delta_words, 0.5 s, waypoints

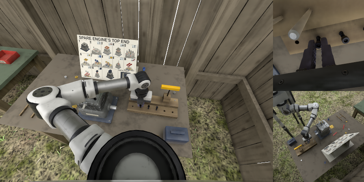R 25 633 357, 0 100 0, 99 0 -15, 12. Base. Head 0 54. Camera 694, 0 81 59, 100 0 0

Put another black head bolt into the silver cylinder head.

R left 20 up 61 away 13 ccw 6 close 4 B500500500
